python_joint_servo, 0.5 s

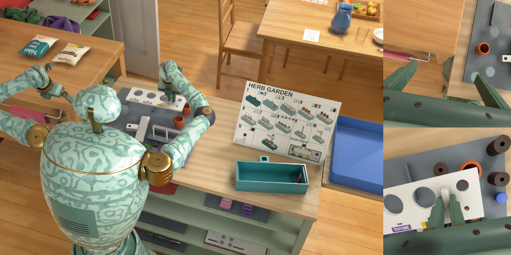R joints 107 20 -78 78 -140 118 14, 631 -99 119, 19 1 -98, 4 -100 0, 11. L joints 150 89 -88 144 152 -127 102, 361 332 226, 44 0 -90, 0 -100 0, 110. Torso joints 193. Base. Camera -709 -620 1391, 67 21 -72, 31 -95 2
right.servo_j([1.865, 0.358, -1.366, 1.365, -2.438, 2.061, 0.245])
right.gripper.move(0.011)
left.servo_j([2.619, 1.546, -1.532, 2.513, 2.655, -2.212, 1.782])
left.gripper.move(0.110)
torso.move(0.193)
base.move(0.000, 0.000, 0.000)

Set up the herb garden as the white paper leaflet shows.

right.servo_j([1.889, 0.750, -1.352, 1.694, -2.347, 2.094, 0.131])
right.gripper.move(0.000)
left.servo_j([2.619, 1.544, -1.532, 2.513, 2.656, -2.214, 1.785])
